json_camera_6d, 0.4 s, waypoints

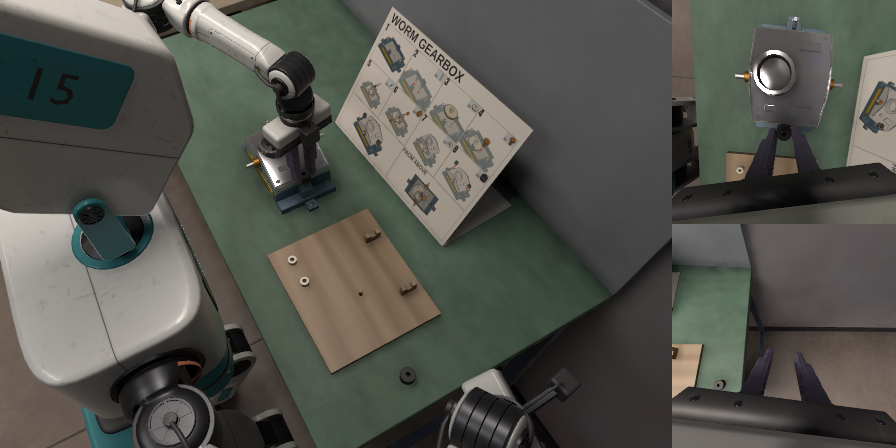R 263 287 725, 45 34 83, 35 79 -51, 40. L -68 -108 1088, 2 54 84, 74 -58 35, 27. Base. Camera 936, -2 -54 -84
{"right": {"position": [0.263, 0.287, 0.725], "rotation": [0.825, -0.515, -0.233, 0.348, 0.787, -0.510], "gripper": 0.040}, "left": {"position": [-0.068, -0.108, 1.088], "rotation": [-0.677, -0.611, 0.410, 0.736, -0.578, 0.354], "gripper": 0.027}, "base": [0.000, 0.000, 0.000]}

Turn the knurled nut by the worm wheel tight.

{"right": {"position": [0.263, 0.287, 0.725], "rotation": [0.825, -0.515, -0.233, 0.347, 0.787, -0.510], "gripper": 0.040}, "left": {"position": [-0.068, -0.108, 1.088], "rotation": [-0.426, -0.755, 0.498, 0.904, -0.368, 0.216], "gripper": 0.000}, "base": [0.000, 0.000, 0.000]}
